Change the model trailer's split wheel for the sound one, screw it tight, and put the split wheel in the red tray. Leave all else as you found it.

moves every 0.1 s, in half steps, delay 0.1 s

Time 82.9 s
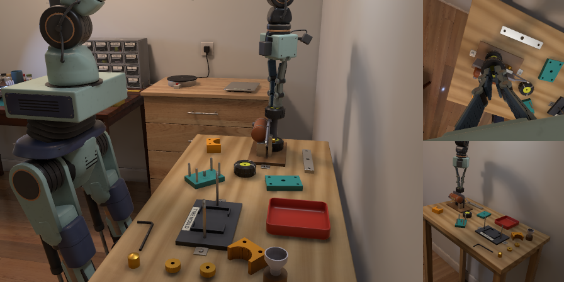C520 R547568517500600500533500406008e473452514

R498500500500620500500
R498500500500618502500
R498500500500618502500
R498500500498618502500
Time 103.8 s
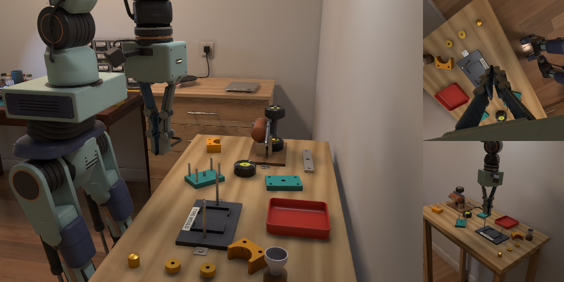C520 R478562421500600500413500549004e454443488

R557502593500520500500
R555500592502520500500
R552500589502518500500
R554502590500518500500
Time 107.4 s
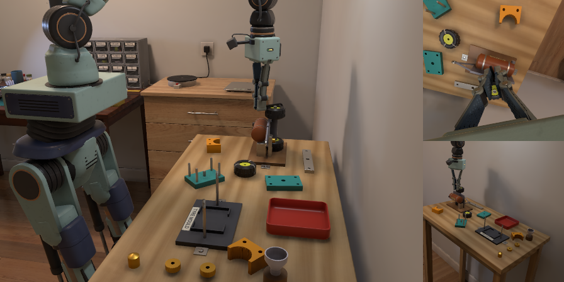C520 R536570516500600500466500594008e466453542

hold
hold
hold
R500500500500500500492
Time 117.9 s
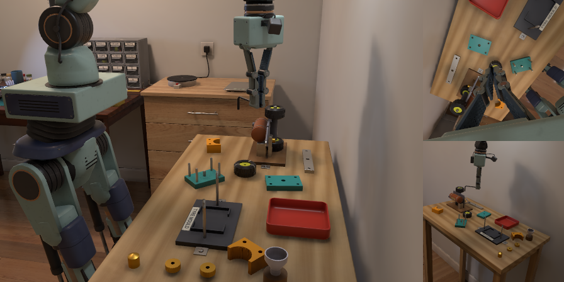C520 R526555466501600500414501449003e459442505

R430500419500508502500
R429498421500508502500e482492478
R427500420500508502500e485494476
R428500419500508500500e484496472
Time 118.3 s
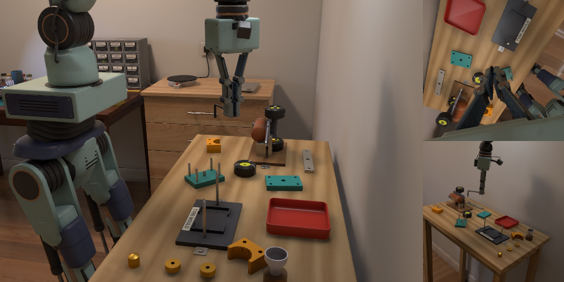C520 R510555448500600501411500455003e455440499

R430500419500508500500
R431500421498506502500
R428500419498506502500
R428500419500508500500
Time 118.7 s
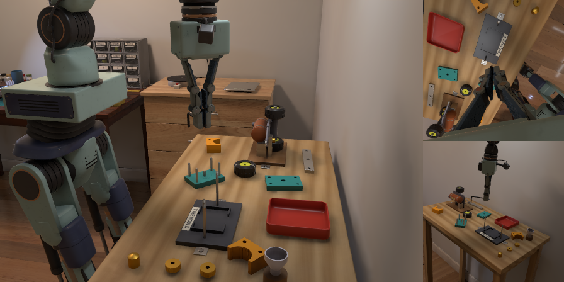C520 R494555431500600500408500460003e451440493

R429504421500508500500
R431514423500508502500
R439536431498510502500
R447562441498510502500
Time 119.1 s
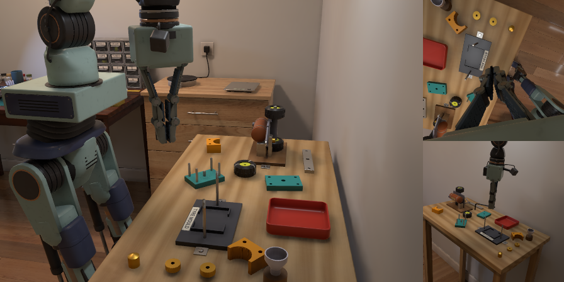C520 R478556414500600501406500465003e449442483

R467584464496510507500
R485598484494508517500
R497606497491508521500
R500606500491508521500
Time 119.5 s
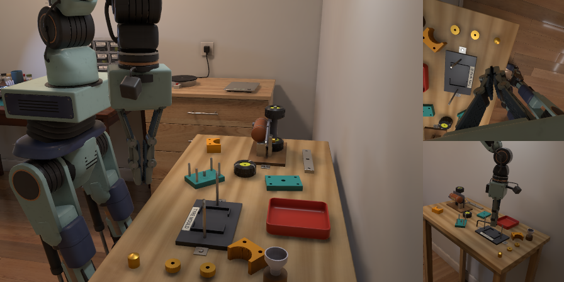C520 R470574405494600499404494472003e456451473

R498592500493506521500
R498572500494504519500
R502552502
R500538502
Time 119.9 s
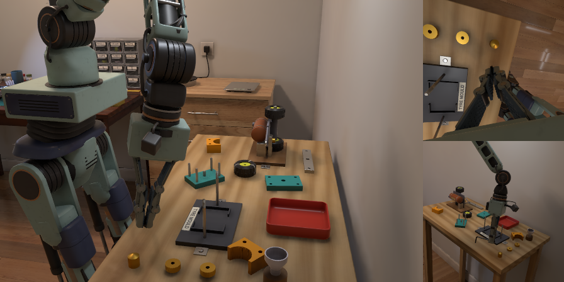C520 R469594404478597495405477478003e471466471

R498532500500500500500
R500532500500500500514
R502526502
hold
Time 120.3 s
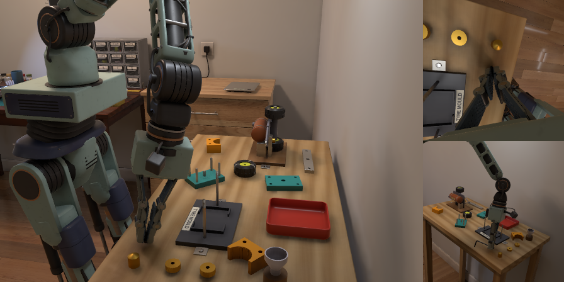C520 R469601404476597495406476478008e473471469

hold
hold
R500500500
R498498500
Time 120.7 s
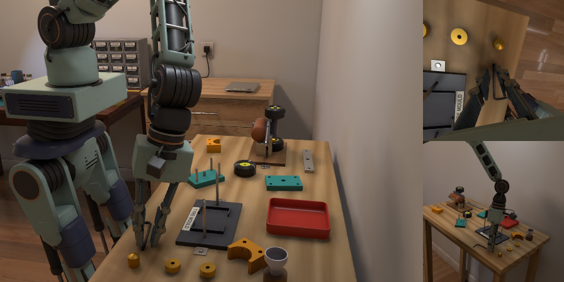C520 R470602405477597494405476478019e473472469

R500496500
hold
hold
hold
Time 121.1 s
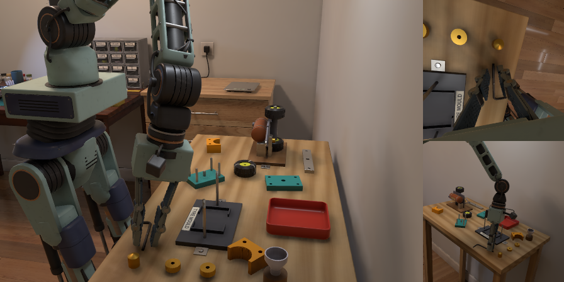C520 R470602404477597494405476478020e473471469

R500472500503498488500
R502442500507494477540
R500414500508486473540
R502400500508476475540e421422507
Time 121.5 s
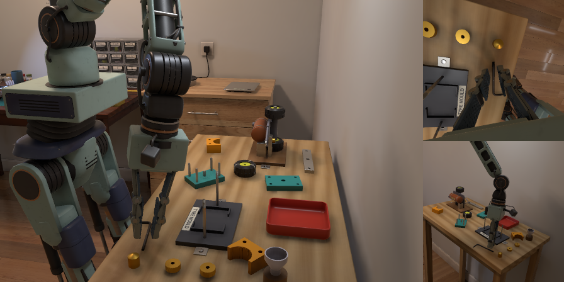C520 R470595405485599496404484475021e467464468

R505394505508470483540
R510394512506468489533
R525412534503466495500
R540428558502462498500
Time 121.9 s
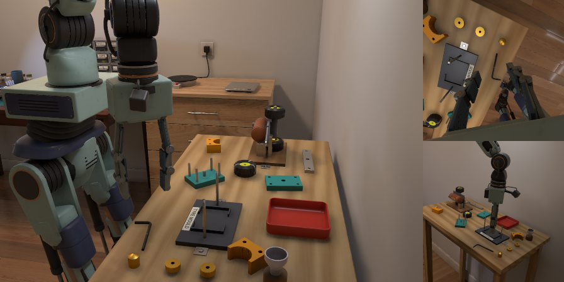C520 R471573406500600499410499455060e451448472

R553460577502464502500
R559484587502468502500
R562496591502470500500
R563498594500470500500
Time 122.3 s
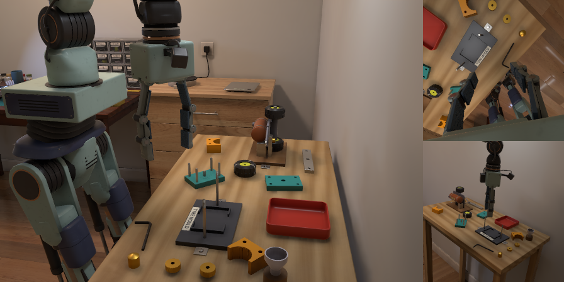C520 R482563421500600500426500433076e448441484

R562500591500472500500
R562502591502472500500
R562500591502472500500
R562500591500472498500
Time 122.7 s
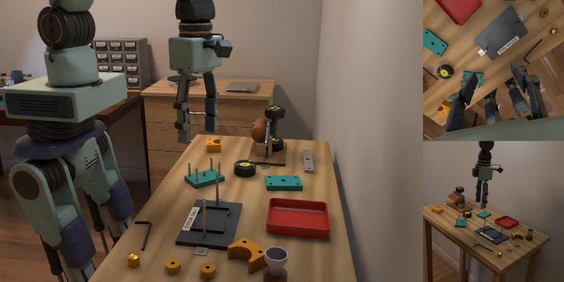C520 R495563442500600500442500418076e449438492

R562500591500470498500
R560500589502470500500
R564504592502470500500
R562514590500468500500
